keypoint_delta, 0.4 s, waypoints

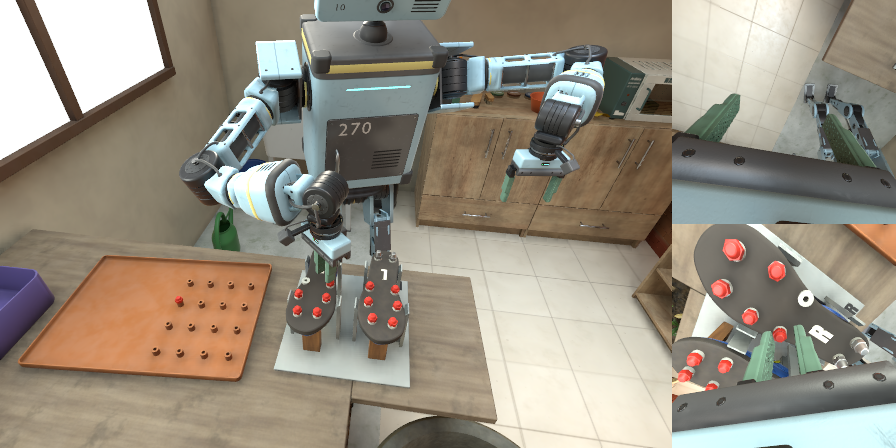R -17 591 576, -1 100 1, -62 -1 79, 25. L 489 519 778, 0 100 0, -100 0 0, 100. Base. Camera 768, 1 62 78, 100 -1 0

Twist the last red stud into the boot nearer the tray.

R341502518509500512488499489 L500500500 B500500500
